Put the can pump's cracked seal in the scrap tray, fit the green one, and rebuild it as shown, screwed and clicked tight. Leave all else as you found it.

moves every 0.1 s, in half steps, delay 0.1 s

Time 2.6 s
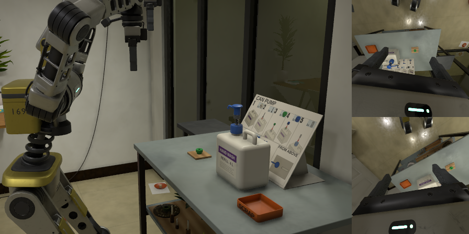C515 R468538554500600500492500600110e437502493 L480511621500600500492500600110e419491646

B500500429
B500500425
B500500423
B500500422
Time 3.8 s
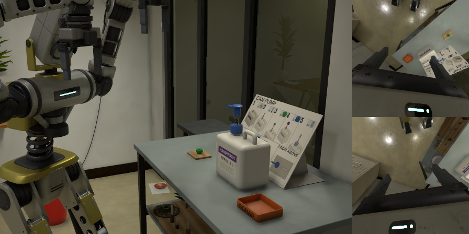C515 R438538511500600500552500586110e376502481 L486511560500600500552500586110e452491614

R501498502 B500500483
L500500503 B501500494
R501500502 B508500499
L501500502 B519500501
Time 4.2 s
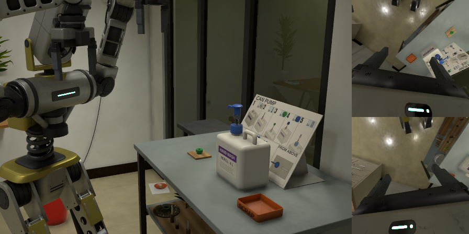C515 R435538509500600500555500583110e371502481 L485511556500600500555500583110e454491610

B532500500
B544500500
B553500499
B559500499
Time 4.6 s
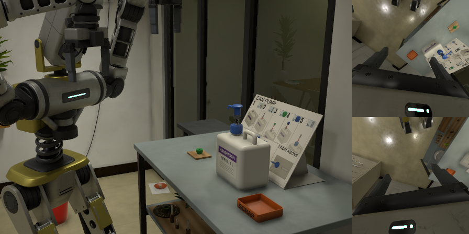C515 R448538501500600500555500583110e382502474 L498511548500600499555500583110e464491604

B562500500
B562500500
B560500500
B555500499
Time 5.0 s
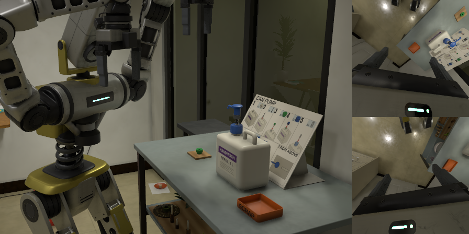C515 R471538486500600500555500583110e404502460 L521511532500600500555500583110e486491589

B546500499
B536500500
B524500500
B512500500
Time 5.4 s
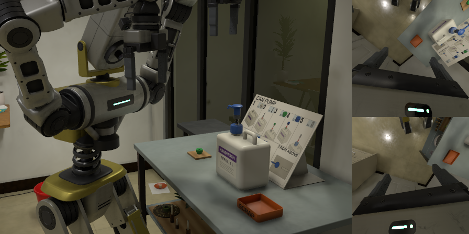C515 R487538475500600500555500583110e421502448 L537511521500600500555500583110e504491577

B502500503
B499500511
B499500521
R503500500 L503500500 B500500531
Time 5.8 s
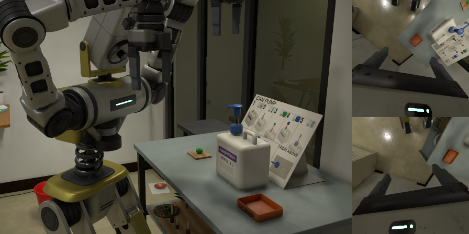C515 R489538475500600500554500584110e425502446 L538511523500600500554500584110e506491576

B501500540
B501500548
R501500502 L501500502 B500500556
B500500562
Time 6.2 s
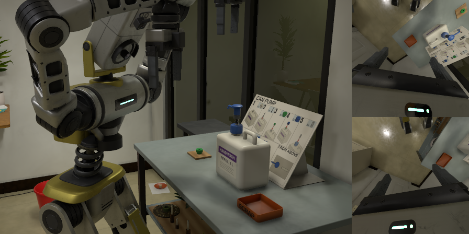C515 R498538482500600500542500591110e437502445 L541511536500600500542500591110e502491584

L499500503 B500500568
B500500573
B500500577
B500500578
